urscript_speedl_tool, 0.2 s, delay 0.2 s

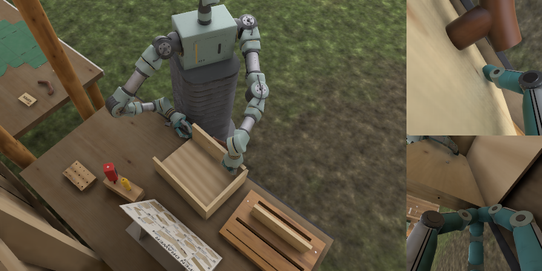R -37 1347 823, 69 17 -70, -12 98 12, 0, tips 0 -1 141, 6 8 142, -6 8 143. L 166 1320 612, 1 100 0, 71 -1 71, 11, tips 0 19 145, 5 -9 140, -4 -9 140. Base. Camera 2141, 2 86 52, 100 -2 0

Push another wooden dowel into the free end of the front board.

speedl(in_tool([0.002, -0.004, 0.015, 0.00, 0.00, 0.00]), a=5) # right
rq_move(248) # right
set_thumb([0.000, 0.000, 0.000]) # right
set_index([0.000, 0.000, 0.000]) # right
set_middle([0.000, 0.000, 0.000]) # right
speedl(in_tool([0.000, 0.000, 0.000, 0.00, 0.00, 0.00]), a=5) # left
rq_move(179) # left
set_thumb([0.000, 0.000, 0.000]) # left
set_index([0.000, 0.000, 0.000]) # left
set_middle([0.000, 0.000, 0.000]) # left
set_base([0.000, 0.000, 0.00])
